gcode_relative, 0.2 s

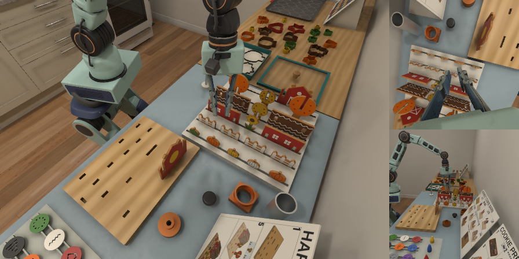R 513 -191 194, 11 -14 -98, -99 -12 -9, 22. Base. Camera 518 -594 609, -12 60 -79, 98 21 0

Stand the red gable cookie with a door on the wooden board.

G91 G1 X32.0 Y32.3 Z-1.4 A-2.6 B-0.7 C7.8 S22.0
